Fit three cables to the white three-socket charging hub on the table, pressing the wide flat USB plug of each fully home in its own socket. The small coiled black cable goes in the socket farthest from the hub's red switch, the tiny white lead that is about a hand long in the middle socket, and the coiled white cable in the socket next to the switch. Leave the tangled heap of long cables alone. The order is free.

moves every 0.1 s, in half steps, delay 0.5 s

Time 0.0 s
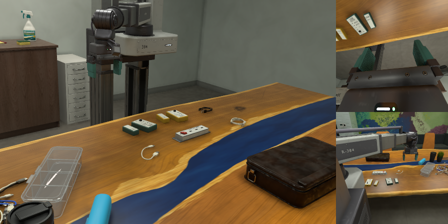C519 R446572551500600500426500433094e450524576

hold
B500504500
B500514500
B500528500
B500541499
B500551499
B500559499
B500564500
B500563500
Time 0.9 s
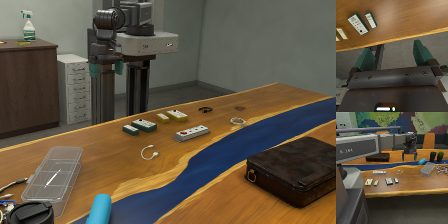C519 R449573554500600500426500433094e451524578

B500561499
B499554499
B499546499
B500534500
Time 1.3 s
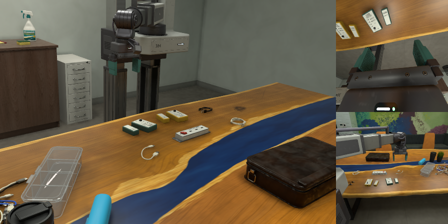C519 R465572569500600500425500433094e466524591

B501520500
hold
hold
hold
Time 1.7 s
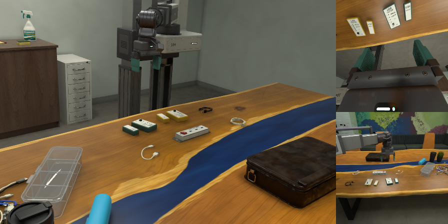C519 R483572586500600500425500433094e485524609

hold
hold
hold
R524500504501486509462
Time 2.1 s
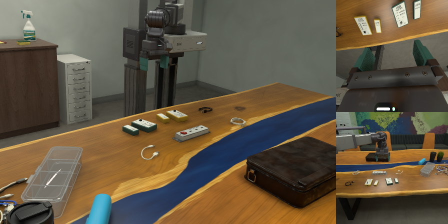C519 R489572590500600500425500433094e493524615

R553498509499472517500
R583496515499456528500
R594492518499448532500
R601488519498444536500
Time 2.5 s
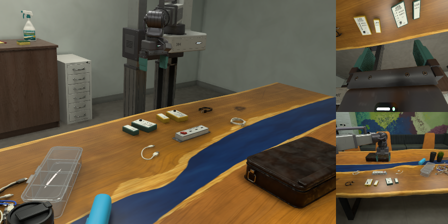C519 R489572590500600500425500433094e492524615

R601486517496444535500
R604482516496444535500
R604478516496444535500
R605476514496444535500
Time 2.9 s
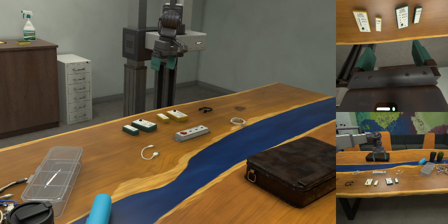C519 R501572592486599498443490418084e504524617

R605472514496444535500
R607468515493446536500
R609464514493446538500
R609460514490446539500
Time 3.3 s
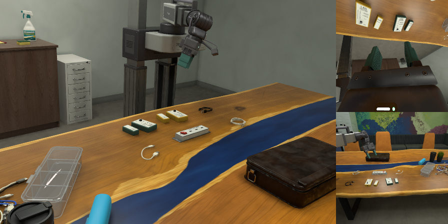C519 R522568596464592486483478404056e530524626

R612458513490448539500
R616454514487448540500
R618450513487450542500
R620446514485452541500
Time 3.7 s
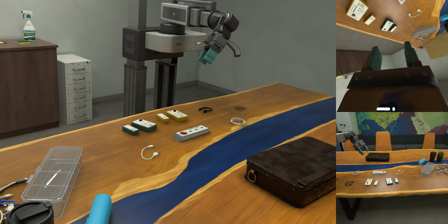C519 R543562599451580465527476407056e553524637

R618446513485456541500
R599454512485466535500
R573464507489476526500
R538480503492486514500
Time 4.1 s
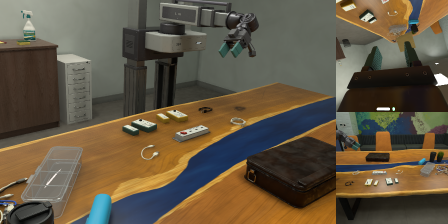C519 R567553602448561440565483426056e574524649

hold
hold
hold
hold
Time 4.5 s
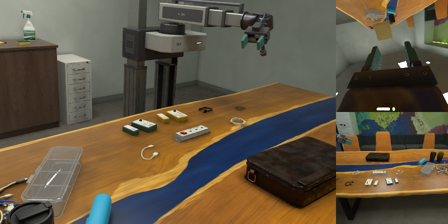C519 R589543605454541421586498448056e591524659

hold
R500508500e501508498
R500516500e501516498
R500526500e501526498
R500532500e501532498
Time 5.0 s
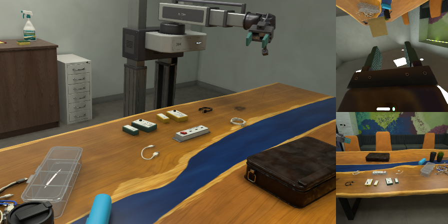C519 R592542606455537419588500452056e595524661

R500542500e501540498
R500548500e501546498
R500556500e501548498
R500562500e500548496
R500560500e500546496
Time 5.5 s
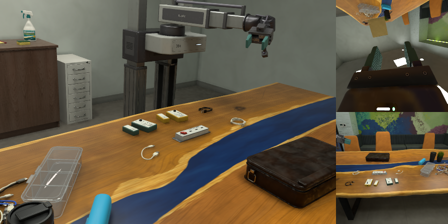C519 R592545606455537419588500452056e595526661

R500558500e501548498
R500554500e501546498
R500556500e501546498
R500554500e501546498
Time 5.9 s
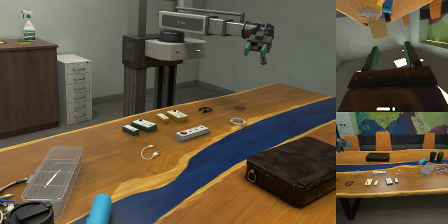C519 R592554606456538419588500452056e595536661

R500554500e501548498
R500554500e501546498
R500556500e501546498
R500556500e501548498
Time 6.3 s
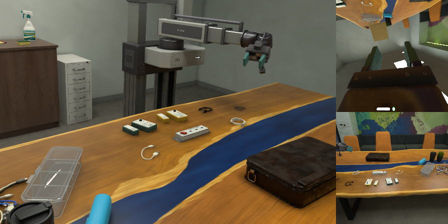C519 R592565606456539419588500452056e594546661

R500556500e501548498
R500552500e503546499
R500552500e503546499
R500556500e501546498
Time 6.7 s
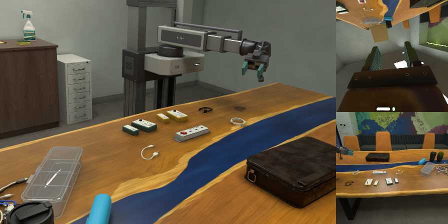C519 R592574606456539419588500452056e594555661

R500556500e501546498
R500554500e501546498
R500554500e501546498
R500552500e503546499
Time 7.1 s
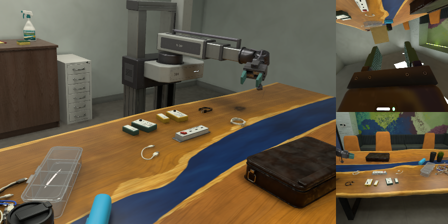C519 R592585606456539419588500452056e594566661

R500552500e503546499
R500556500e501548498
R500556500e501548498
R500554500e503546499
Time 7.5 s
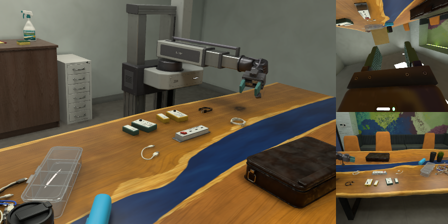C519 R592595606456539419588500452056e594576661

R500554500e503548499
R500550500e503546499
R500546500e502546501
R500536500e502542501
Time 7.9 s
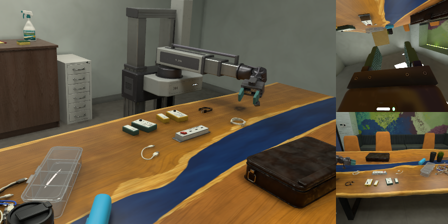C519 R592604606456539419588500452056e594585661

R500526500e503530499
R500514500e503514499
R500506500
hold
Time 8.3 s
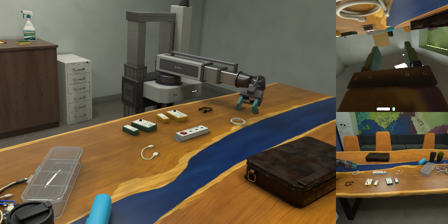C519 R592614606456539419588500452056e594596661

hold
R503502499502500501460
R503502497502500501460
R503502497500500500460
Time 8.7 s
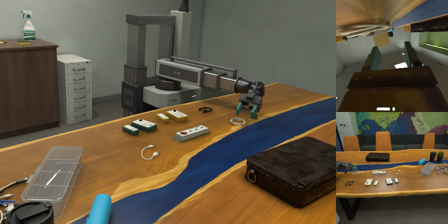C519 R592620606455537419588500452056e594602661

hold
R500500500500500500500
R500500500500500500467
hold
hold
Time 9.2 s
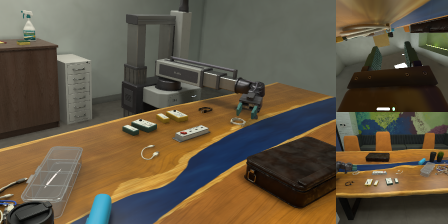C519 R592620605455538419588501452056e595602661

hold
hold
hold
R500506500
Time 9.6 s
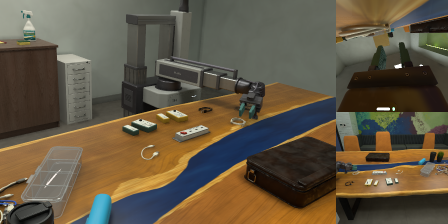C519 R592620605455538419588500452029e595602661

R500518500e500518500
R500532500e500532500
R500538500e500538500
R500532500e500532500
R500516500e500516500
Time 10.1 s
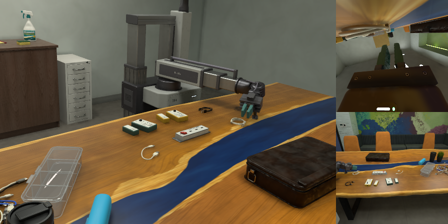C519 R592620605455538419588500452014e595602661

R500504500
hold
hold
R500500500500500500486
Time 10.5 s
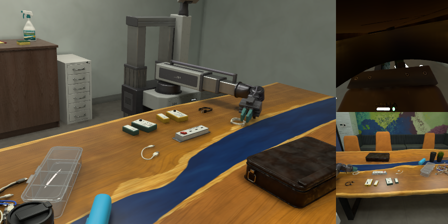C519 R592627605455538419588500452014e595607661

hold
hold
hold
hold
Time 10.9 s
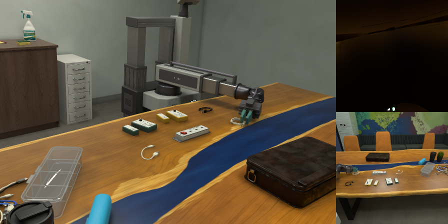C519 R592628605455538419588500452014e595609661

hold
hold
hold
hold
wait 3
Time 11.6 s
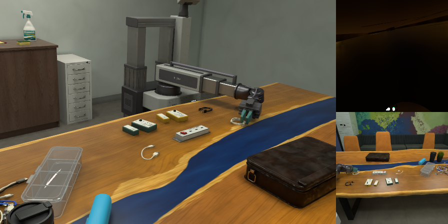C519 R592628605455538419588500452011e595609661

hold
R500494500e500494500
R500482500e500482500
R500468500e500468500
R500456500e500460500
R500446500e502454501
R500440500e501452503
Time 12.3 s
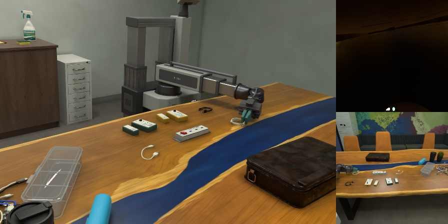C519 R592628605455538419588500452006e595609661

R500442500e501452503
R500444500e500454500
R500446500e500452500
R500446500e500454500
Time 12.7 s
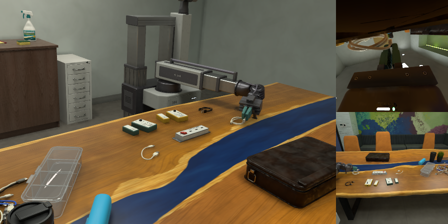C519 R593622605455538419588500452006e595604661

R500446500e500452500
R500446500e500452500
R500448500e500452500
R500446500e500452500
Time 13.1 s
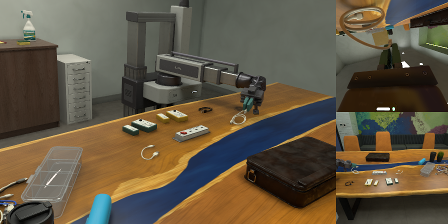C519 R592611605455536418588500452006e595594661

R500446500e500452500
R500446500e500454500
R500448500e500452500
R500454500e500454500
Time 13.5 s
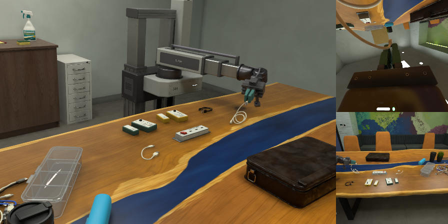C519 R592601605455536418588500452006e595584661

R500464500e499458497
R500478500e500474500
R500492500
hold
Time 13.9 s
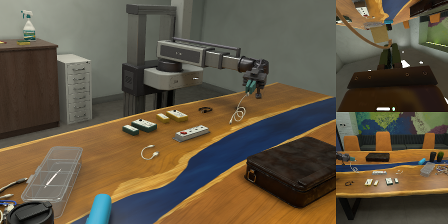C519 R592591605455536418588500452006e595574661

hold
hold
hold
hold
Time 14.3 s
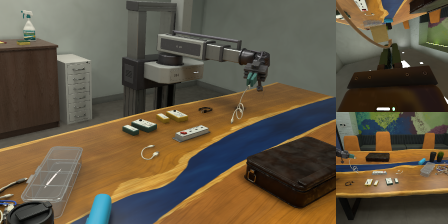C519 R592584605455538419588500452006e595565661

hold
R498500499501502498500
R492506494497508488500
R482512486494516473500
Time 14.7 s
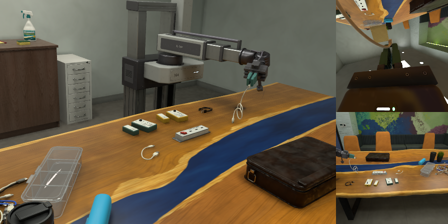C519 R592584605455538419588500452006e595566661

R472518479490524461500
R465522474490530452500
R463524474487536449500
R463524474487538449500
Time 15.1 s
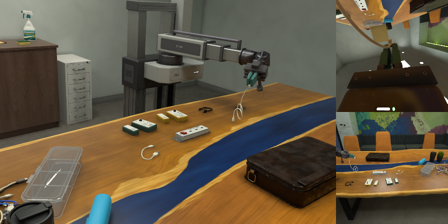C519 R592584605455538419588500452006e595566661

R463524474486538451500
R463524474485538453500
R464524472485540453500
R464522472485542454500
